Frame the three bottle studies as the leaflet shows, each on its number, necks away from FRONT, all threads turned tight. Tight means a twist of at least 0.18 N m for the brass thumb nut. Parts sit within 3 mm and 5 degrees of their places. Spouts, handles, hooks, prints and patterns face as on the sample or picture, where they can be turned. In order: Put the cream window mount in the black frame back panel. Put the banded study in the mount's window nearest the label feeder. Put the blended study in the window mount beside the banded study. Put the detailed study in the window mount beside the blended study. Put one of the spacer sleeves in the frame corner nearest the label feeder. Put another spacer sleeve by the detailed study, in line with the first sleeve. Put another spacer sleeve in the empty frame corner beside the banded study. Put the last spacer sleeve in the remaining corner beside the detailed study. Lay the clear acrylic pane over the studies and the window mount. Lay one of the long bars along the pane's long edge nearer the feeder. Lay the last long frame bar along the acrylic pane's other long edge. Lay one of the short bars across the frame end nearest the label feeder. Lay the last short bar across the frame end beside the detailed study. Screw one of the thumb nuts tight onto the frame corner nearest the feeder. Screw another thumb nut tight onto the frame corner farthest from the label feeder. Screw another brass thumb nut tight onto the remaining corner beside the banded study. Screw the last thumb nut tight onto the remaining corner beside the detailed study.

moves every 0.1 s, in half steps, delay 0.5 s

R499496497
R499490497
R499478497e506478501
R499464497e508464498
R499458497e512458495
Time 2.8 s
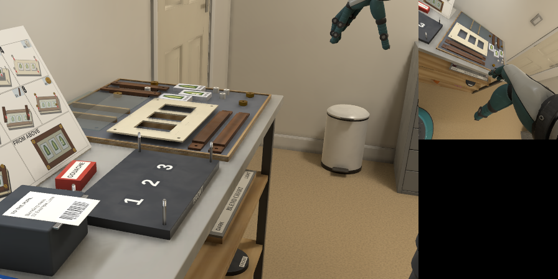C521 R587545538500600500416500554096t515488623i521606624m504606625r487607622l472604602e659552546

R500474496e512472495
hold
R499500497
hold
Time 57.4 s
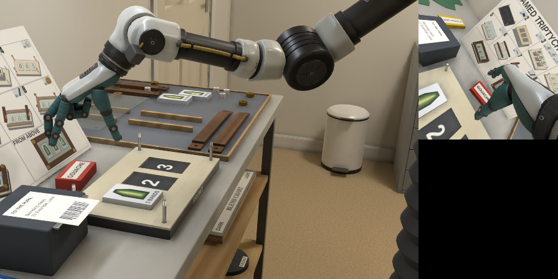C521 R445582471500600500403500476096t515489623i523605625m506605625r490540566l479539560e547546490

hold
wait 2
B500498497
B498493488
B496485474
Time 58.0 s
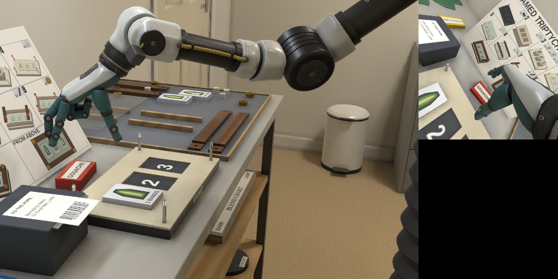C521 R445582471500600500403500477096t515489623i523605625m506605625r490540566l479539560e547546490

B493476459
B491469447
B488463437
B487460431
R504494498500500500500 B486457427
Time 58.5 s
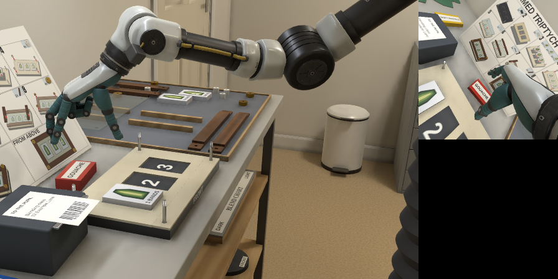C521 R446582479500600500402500480096t515489623i523605625m506605625r490540566l479539560e548546495

B486457425
B486457426
B487460430
B488465438
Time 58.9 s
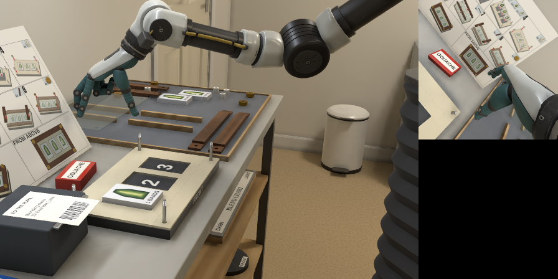C521 R450582527500600500400500497096t515489623i523605625m506605625r490540566l479539560e554546525

R503496495 B490471448
B493478462
B496485475
hold
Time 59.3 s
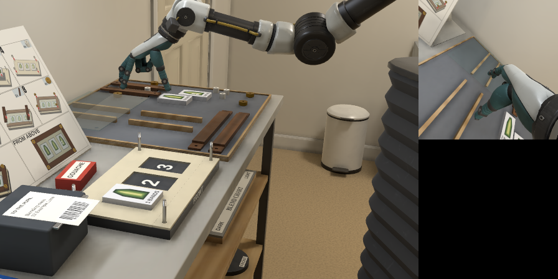C521 R470582587500600500402500520096t515489623i523605625m506605625r490540566l479539560e568546557

hold
hold
hold
hold
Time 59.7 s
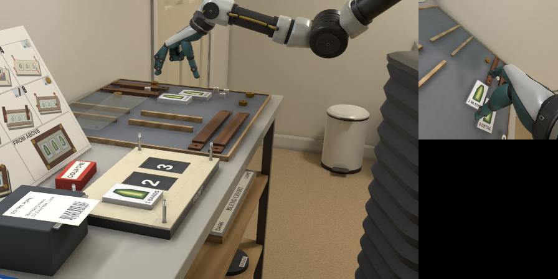C521 R483582611499600500404500529096t515489623i523605625m506605625r490540566l479539560e580546574

hold
hold
hold
hold
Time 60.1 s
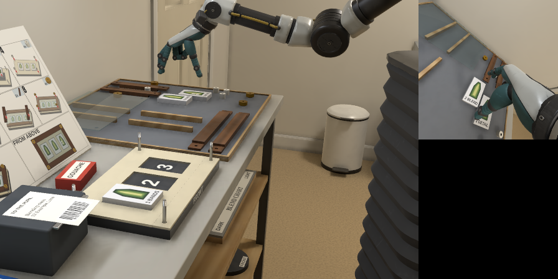C521 R482582610500600500404500529096t515489623i523605625m506605625r490540566l479539560e580546575

R502496497
hold
R503496499
hold
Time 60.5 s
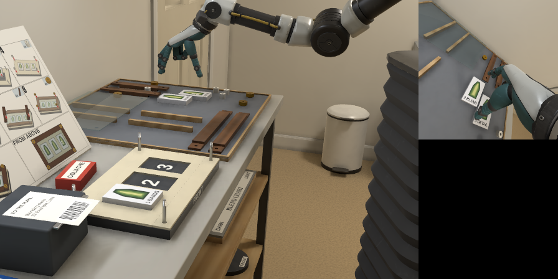C521 R483582611500600500404500529096t515489623i523605625m506605625r490540566l479539560e580546575

hold
R497510494
R488528488
R481550484
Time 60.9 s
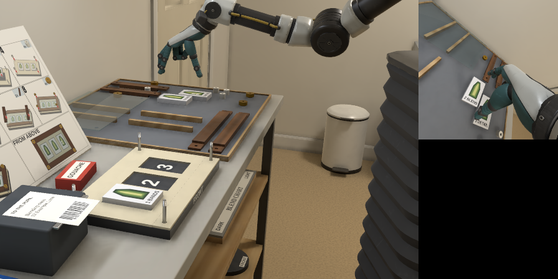C521 R483582611500600500404500529096t515489623i523605625m506605625r490540566l479539560e580546575

R479556485502498501500
R485556489
R497548494
R503536499
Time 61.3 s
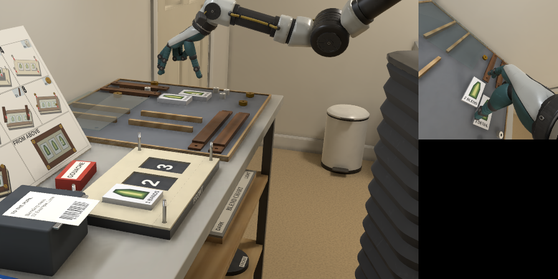C521 R481585610500600500404500529096t515489623i523605625m506605625r490540566l479539560e579546573

R505526499
R502512497
R502502497
hold
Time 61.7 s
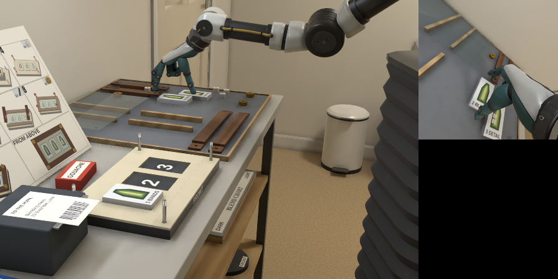C521 R478596608500600500404500528096t515489623i523605625m506605625r490540566l479539560e575545569

hold
hold
hold
hold
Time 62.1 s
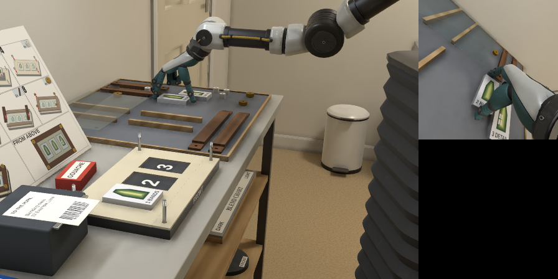C521 R478601608500600500404499528096t515489623i523605625m506605625r490540566l479539560e574545568

hold
Rt500507501i500495501m500495500
Ri500495501
Rm500495500
Rt500499500i501505498m500495500
Rm500495500
Rm500495500
Rt500501501m500499500
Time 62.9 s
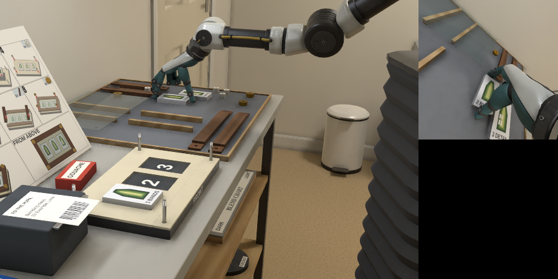C521 R478601608500600500404499528095t515492624i523600626m506602625r490540566l479539560e574545568

Rt500506502i500502499m500499500l500500499
Rt500511503i500499500m500497500r500500497l500500498
Rt500512502i500499500m500494500l501500497
Rt500510502
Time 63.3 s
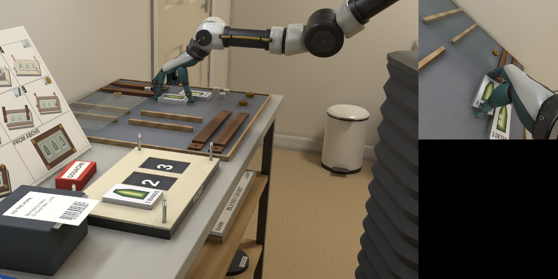C521 R478601608500600500404499528092t515491624i524599626m506596625r490540566l479539560e574545568

Rm500494500r500500497l501501497
Ri500499500
Rt500510502r499500497l500500498
Rr499500497l500500498
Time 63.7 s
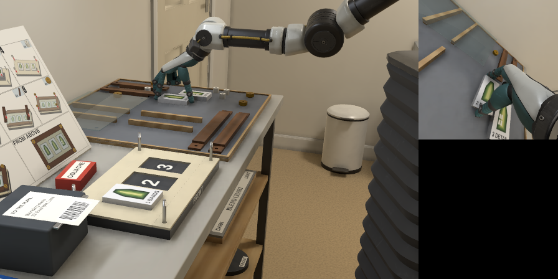C521 R478601608499600500404499528088t515494625i524598627m506596625r491540564l479539558e574545568

hold
R504486498r500501497l500501498
R504466498
R503438499
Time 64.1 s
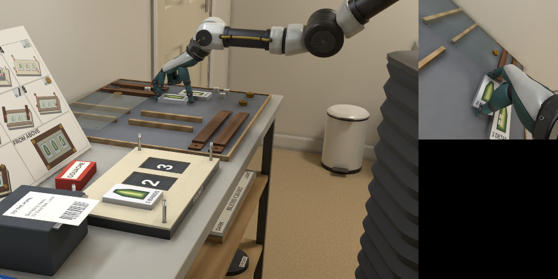C521 R478601608499600500404499528088t515494625i523597627m506596625r490540561l479540555e574545568

R501416498r500501499l500501499
R500412488500504500500
R498422468500510500500
R495448437500520500500r500501499
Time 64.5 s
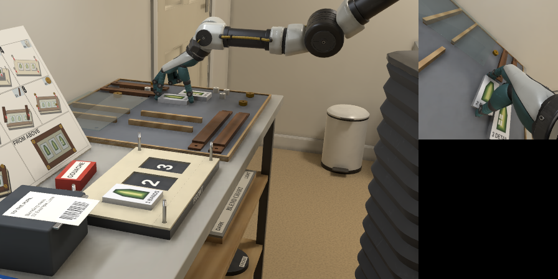C521 R478600608499600500404499528088t515494625i523597627m506596625r490541558l479540552e575545568

R491472409500530500500
R488492393500536500500
R488498393500536500500
R490496411500530500500
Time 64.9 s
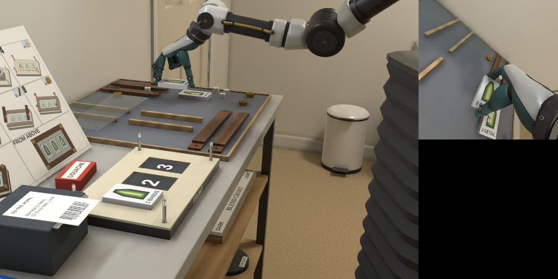C521 R478585607499600501405499530088t515494625i523597627m506596625r490542557l478541551e576545570

R494496436501520498500
R497496461501512498500
hold
hold
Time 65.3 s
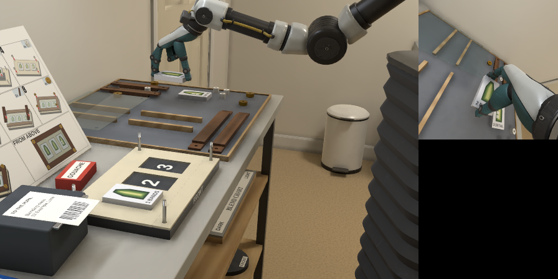C521 R476581590499600501413499549088t515494625i523597627m506596625r490542556l478541551e573550555

hold
hold
hold
B499506506
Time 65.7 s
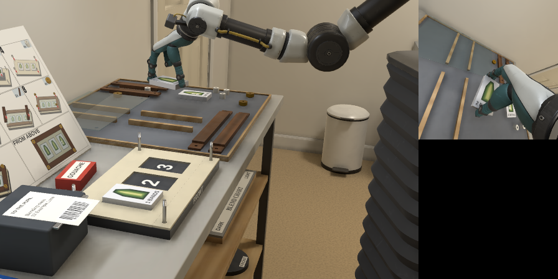C521 R475580579500600501420499560088t515494625i523597627m506596625r490542556l478541551e571550547

B497517515
R503494495500500500500 B494530527
R504492486 B492540537
B490549546
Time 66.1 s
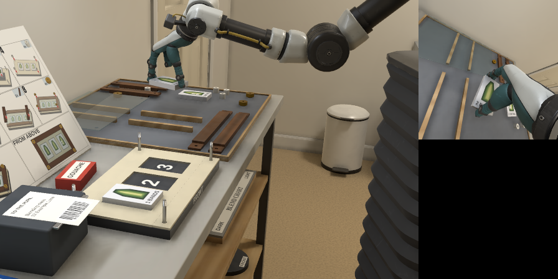C521 R475581579500600501420499560088t515494625i523597627m506596625r490542556l478541551e571550547

B488556552
B487560555
Rt500509502 B487559555
B488557553
